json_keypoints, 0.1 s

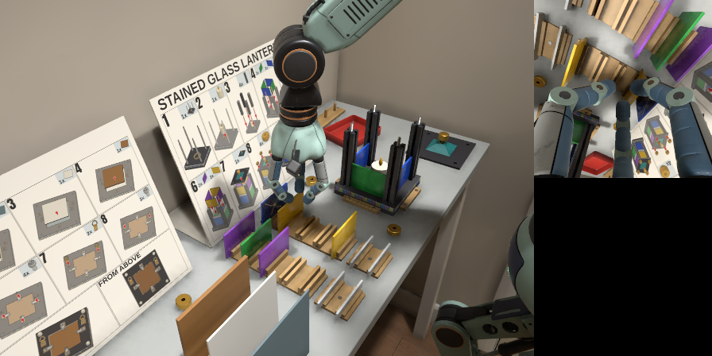R 417 187 904, -1 -1 -100, 98 -18 -1, 20, tips 0 -18 147, 15 9 146, -16 9 146. Base. Camera 158 774 1396, 39 -71 -58, -89 -46 -3
{"arm": {"points": [418.0, 188.3, 1024.1, 397.3, 190.1, 904.3, 436.8, 183.1, 904.0], "thumb": [0.0, -18.0, 146.6], "index": [15.4, 9.2, 146.3], "middle": [-15.9, 9.3, 146.2]}, "base": [0.0, 0.0, 0.000]}

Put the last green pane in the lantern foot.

{"arm": {"points": [448.6, 220.6, 1004.3, 428.6, 223.3, 884.3, 468.3, 216.2, 884.3], "index": [15.5, 9.1, 146.3], "middle": [-15.9, 9.4, 146.2]}, "base": [0.0, 0.1, 0.000]}
